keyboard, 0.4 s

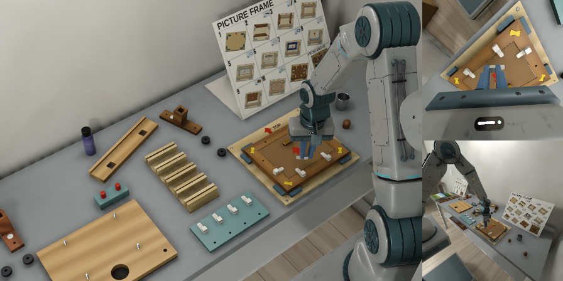R 257 1147 1022, 0 100 0, -100 0 -5, 11. Base. Camera 1224, 0 73 68, 100 0 0

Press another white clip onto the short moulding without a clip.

> d50 f6 w59 q21 x11
